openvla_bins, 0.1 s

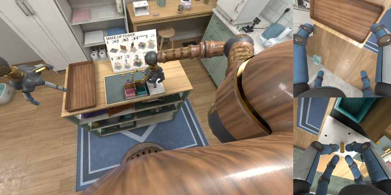R 70 -127 971, 15 36 92, 1 -93 36, 32, tips 0 -26 179, 25 0 179, 0 26 179, -26 0 179. L -585 -73 693, -19 13 97, 96 25 15, 195, tips 0 110 179, 110 0 179, 0 -110 179, -110 0 179. Camera 1730, -1 -48 -88

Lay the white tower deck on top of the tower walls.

128 131 133 128 128 128 33 128 130 128 126 128 128 128 126 128 130 128 128 128 128 128 128 128 128 255 128 128 128 128 128 128 128 128 128 128 128 128
